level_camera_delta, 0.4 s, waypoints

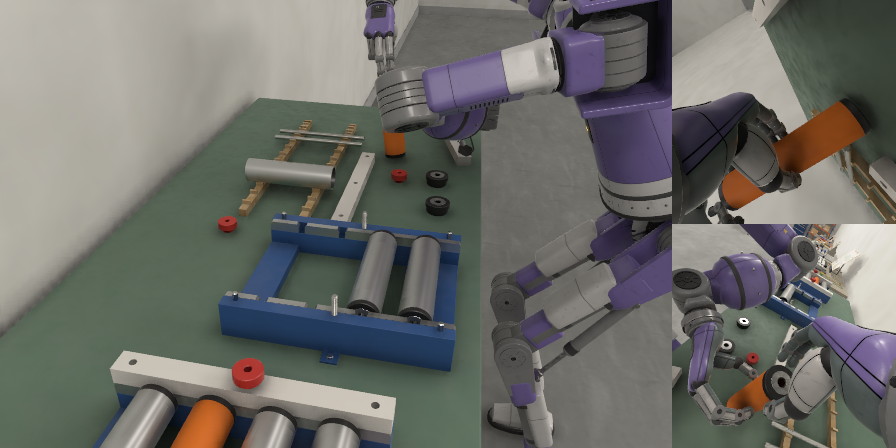R 119 343 1253, 12 99 -9, -22 -6 -97, 55, tips 16 10 124, 24 80 125, 7 82 125, -10 42 59. L 138 442 1244, -96 16 21, -23 -10 -97, 42, tips 15 -18 125, 21 -74 125, 4 -74 125, -12 -74 121. Base. Camera 1345, 0 51 86, 100 -1 0

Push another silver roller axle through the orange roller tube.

R490490503501501499481t499512500i500490500m500491500r500498507 L500498500500500500485t500476495i500512498m500506499r500503499 B500500500
